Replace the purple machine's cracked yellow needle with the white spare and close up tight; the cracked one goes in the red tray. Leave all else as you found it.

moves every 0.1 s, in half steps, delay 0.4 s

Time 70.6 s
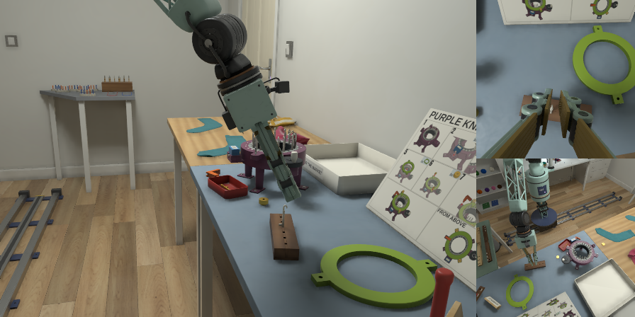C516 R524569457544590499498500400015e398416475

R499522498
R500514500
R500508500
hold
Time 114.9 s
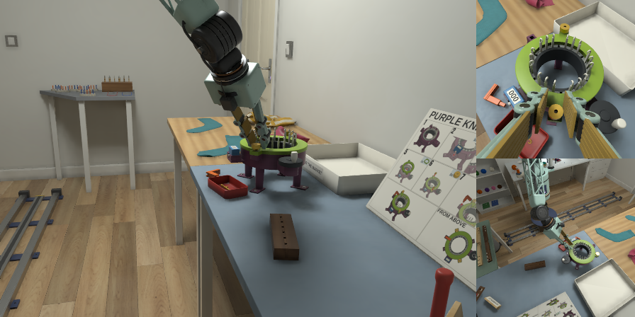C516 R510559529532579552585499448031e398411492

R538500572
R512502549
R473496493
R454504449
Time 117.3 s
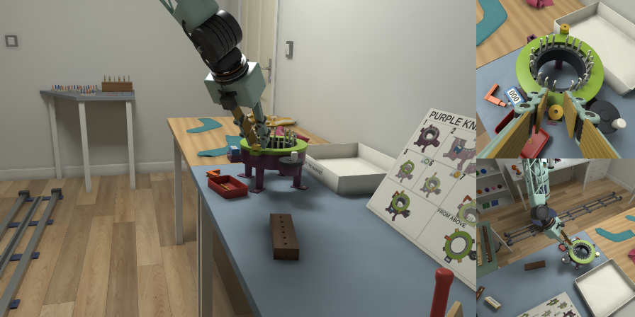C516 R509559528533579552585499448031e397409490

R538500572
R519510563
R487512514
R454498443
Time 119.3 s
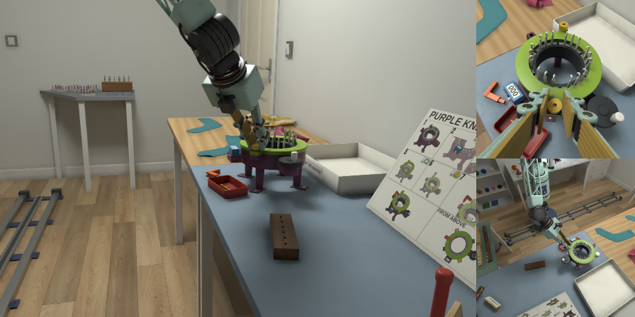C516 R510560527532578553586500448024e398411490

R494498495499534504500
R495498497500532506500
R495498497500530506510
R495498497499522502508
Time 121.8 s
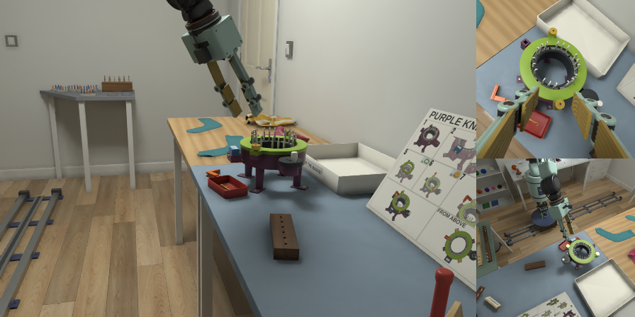C516 R499536531542588523575481436064e376381510

R467518524468482503500
R469522523466480504500
R470524525466480504500
R470528527464480504500
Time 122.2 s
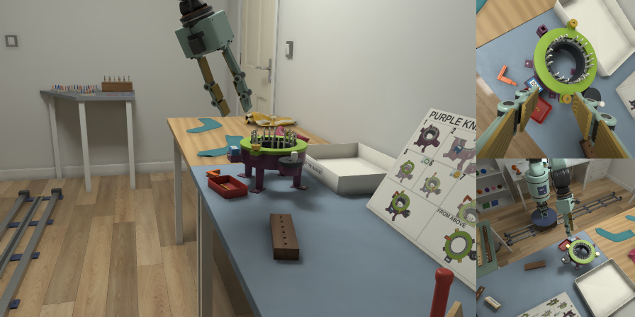C516 R492537535538592508583470452064e373379519

R469534530461478503500
R470540534457476504500
R466550541451472504500
R466562547443468504500
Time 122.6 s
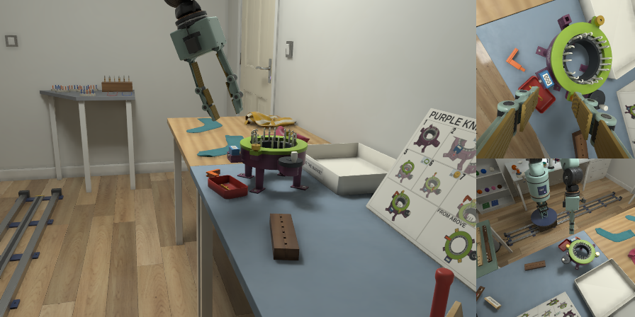C516 R487540540536593495588464470064e373380527

R469572553441466505500
R476574553438464503500
R482576551438464503500
R485580554440464503500
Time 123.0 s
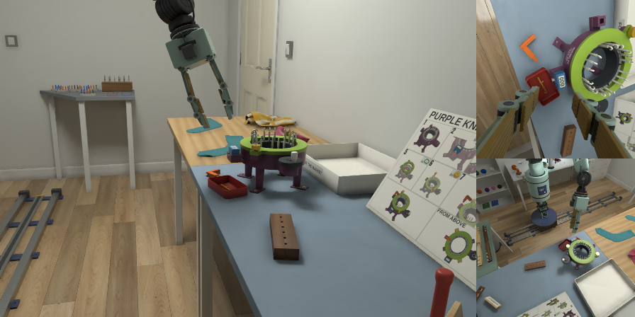C516 R480548546537589475592461497064e374385543

R490582553440464503500
R497580549442464502500
R500578537451470502500
R502568527463478500500
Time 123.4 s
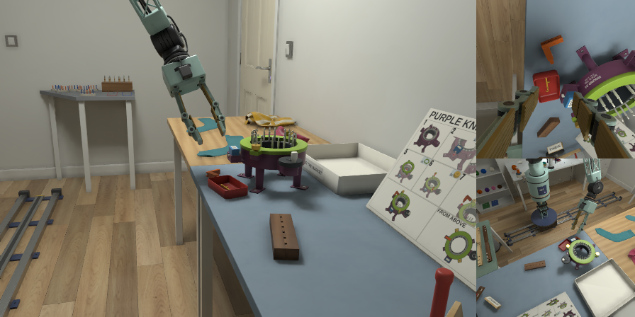C516 R475563557544575451589471536064e378403567

R500544515479486500500
R501522504491494498500
hold
hold
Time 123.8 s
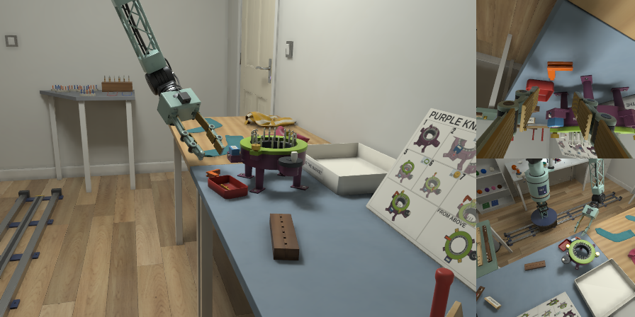C516 R475580567556553437576496564064e381434591

hold
hold
R498514501
R498526501501500502500
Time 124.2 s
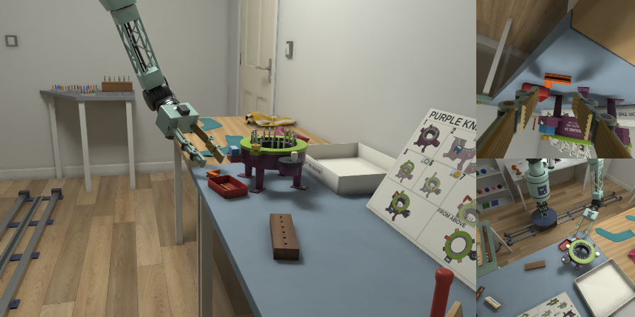C516 R475585568559548435574500567064e382438593

R500534500
R500530500
R500520500
hold
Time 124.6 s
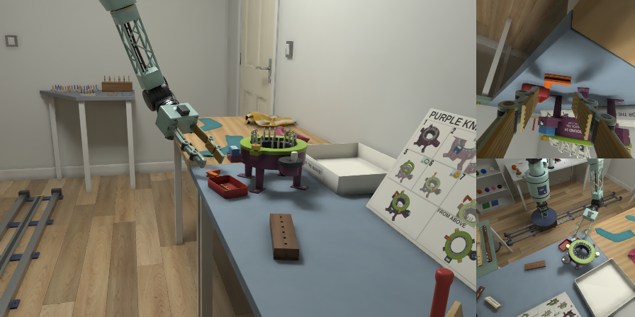C516 R475586568559549436574500567064e382440593

R500502500
R500502500500500500475
hold
hold
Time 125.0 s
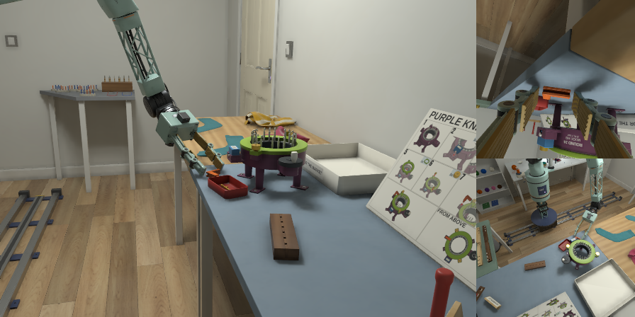C516 R475591568559549435574500567064e384444594

hold
hold
hold
hold
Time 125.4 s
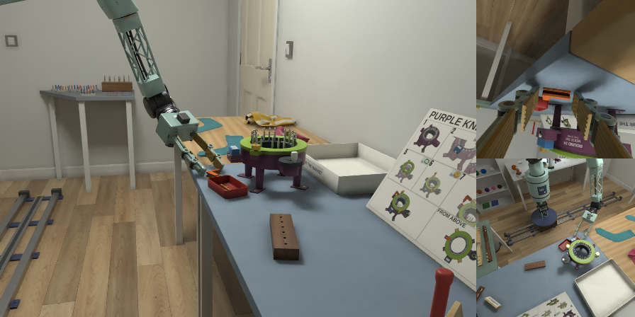C516 R475592568559549435574500567059e384444594

hold
R498474501506504498500
R498448499513510496500
R497438497529524494500
R501448496543538492500
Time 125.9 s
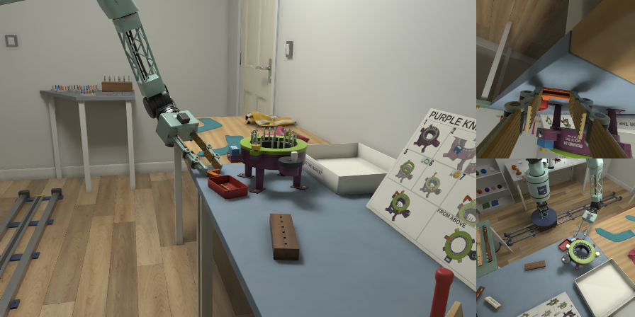C516 R475592568559549435574500567051e384444594

R507452496550546487500
R512450497552548487500
R516450497552546487500
R520452498552546487500
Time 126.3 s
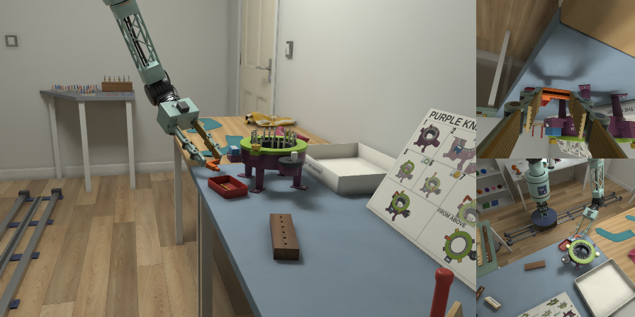C516 R474582568554555437580487558051e382434591

R527452500552546487500
R534454503552544487500
R539454505554544486500
R543454506554544484500
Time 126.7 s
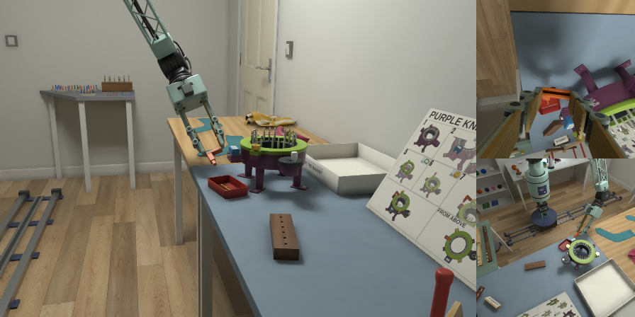C516 R476572568541572444591464520051e381419580

R548454507554544484500
R552456508554544484500
R557458509554544484500
R561460509556544484500
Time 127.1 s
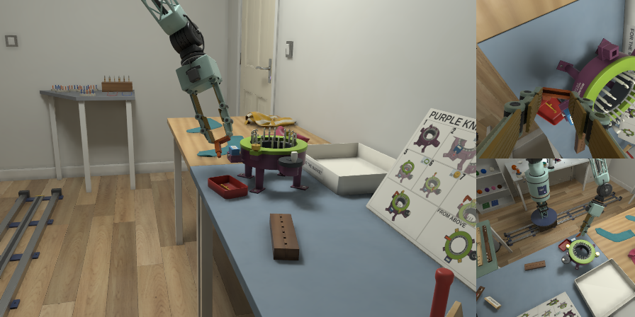C516 R483562569533586460586455475051e381407567

R566462512556544484500
R568464513556544484500
R568472513554544484500
R564480513551542483500
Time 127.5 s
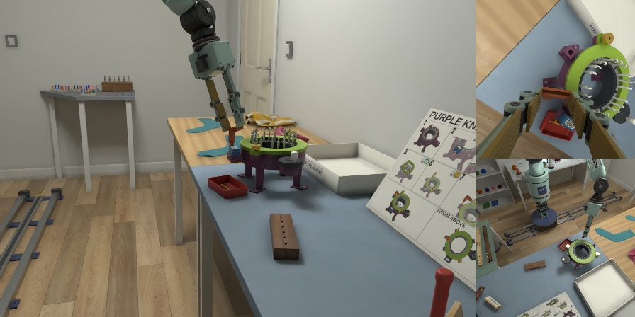C516 R496553571534593485563465430051e382399551

R550496508539532484500
R532512503526520488500
R515516502513510494500
R504510501
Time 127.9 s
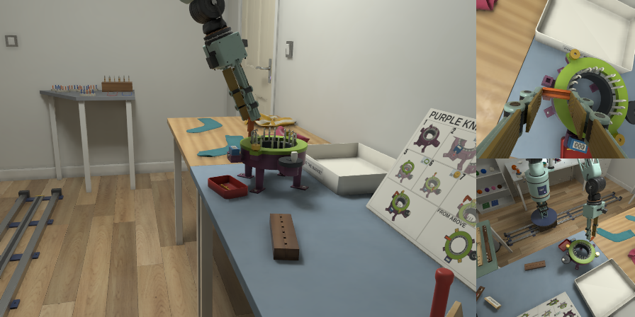C516 R508547573541591504537487408051e384398544

R500504500
R500502500
hold
hold
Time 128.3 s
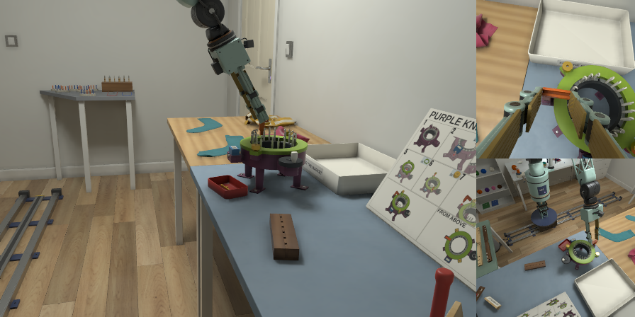C516 R513549574547587512524501403051e386399539

hold
R500502500
R500506500
R500510500
R500510500502500499500
R500510500
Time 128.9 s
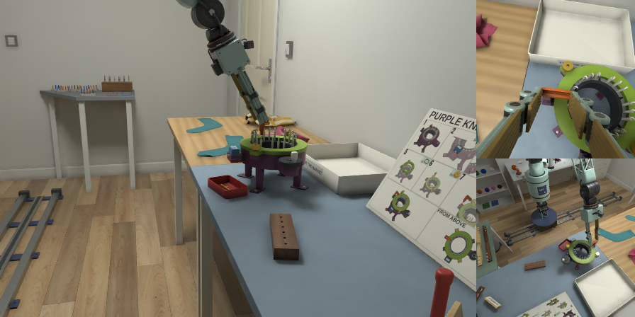C516 R513549574547587512524501403051e386400539

R500510500
R501510502
hold
R500500500
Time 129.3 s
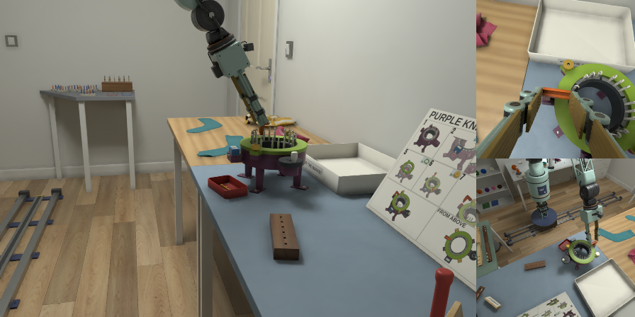C516 R513551574547587513524501403051e387400540

R500498500500500500500
R500500500
hold
R500500500500500500510
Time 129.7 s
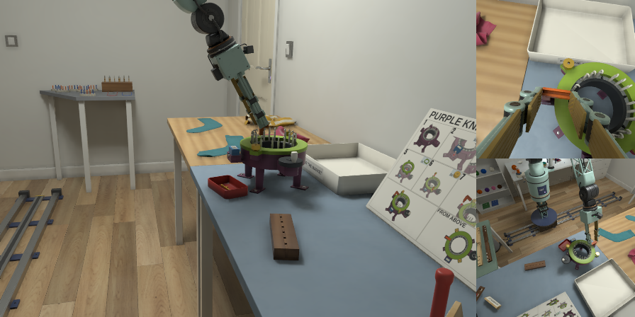C516 R513552574547587513524501403051e387401540

R500500500500500500509
hold
hold
hold
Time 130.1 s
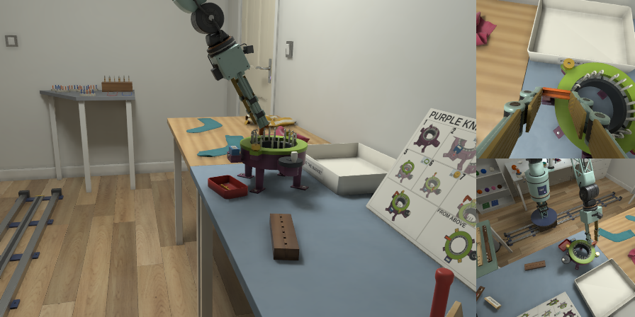C516 R513552574547587513524501403051e387401540

R502494501
R509488502498500501500
R516486504
R523494506
R521504506
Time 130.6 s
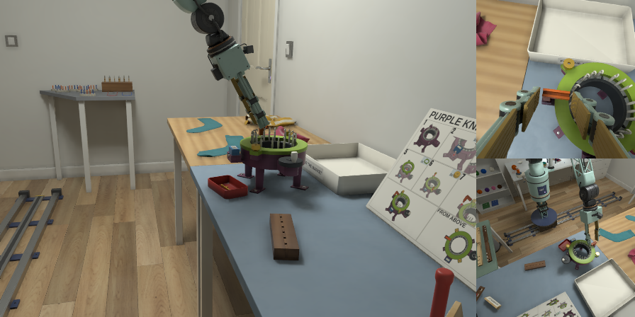C516 R513552574547587513524501403060e387401540

R511510503
R502508501499500498500
R498504501
R498502501
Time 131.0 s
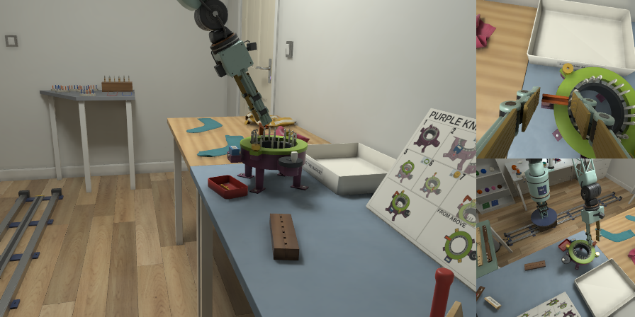C516 R517550575547588512524500403060e389403540

hold
hold
R500500500500500500480
hold
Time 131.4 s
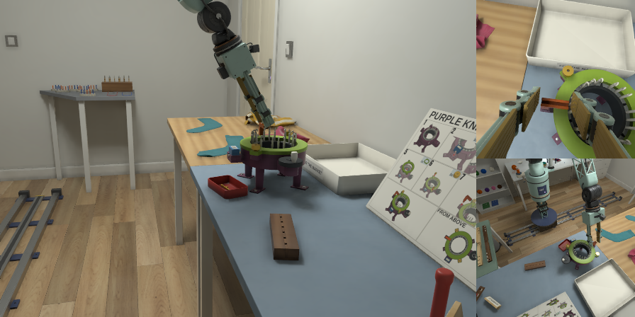C516 R517552576547587512524500403060e389404541

hold
hold
R500500500
hold
hold
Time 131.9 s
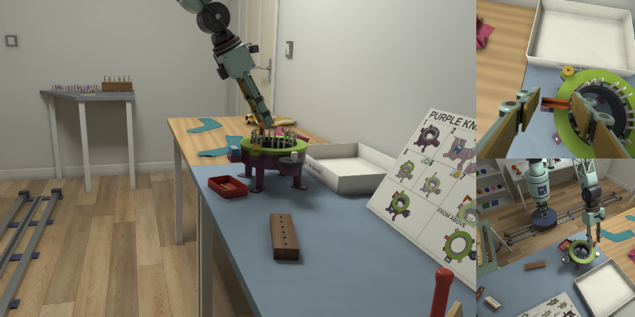C516 R518552576547587512524500403058e389404541

hold
R500508500
R500516500
R500522500
R500528500
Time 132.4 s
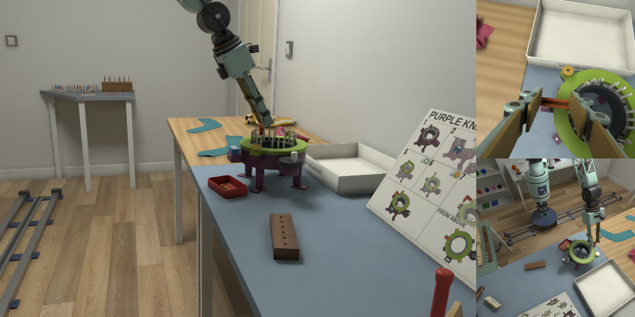C516 R518552576547587512524500403051e389404541

R501528502
hold
hold
R501520502
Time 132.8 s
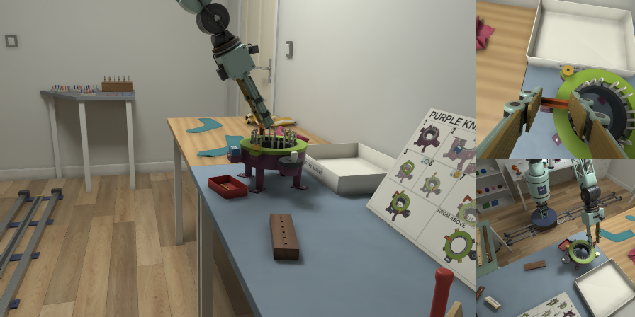C516 R518552575548587512524500403051e389404540

R501512502
R501506502
R501502502
R501498502
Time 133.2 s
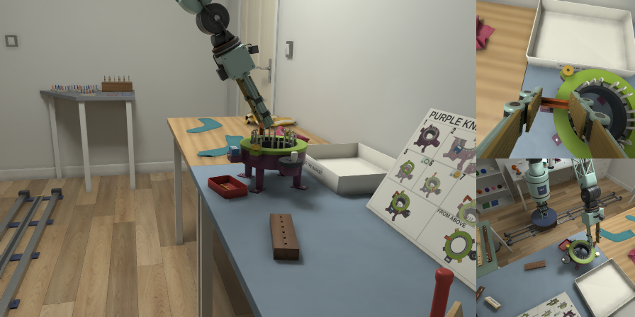C516 R518552575548587512524501403051e389404540

R501496502498500501510
R501494502498500501509
hold
hold
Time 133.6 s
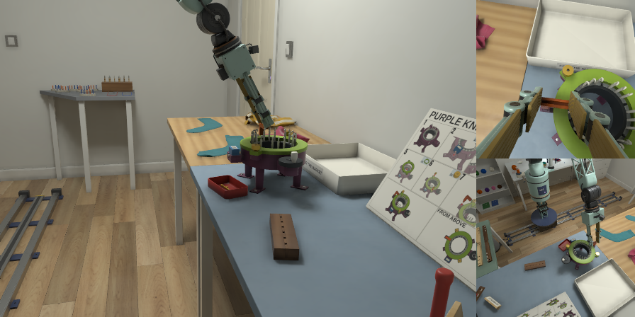C516 R518552575547587512524500403051e389404540

hold
hold
hold
hold
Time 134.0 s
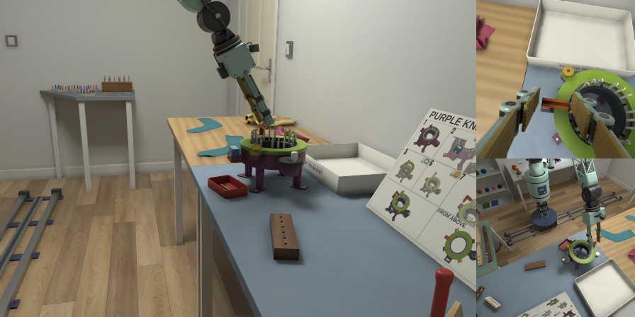C516 R518551576547587512524500403060e389404541

R496472499
R486444496
R457418488
R425418480
R399424475
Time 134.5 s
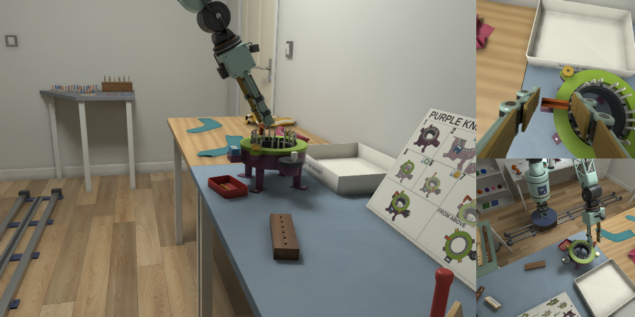C516 R518550576547587512524500403060e388403541

R390434472501500502500
R398454473
R412464478
R446482487
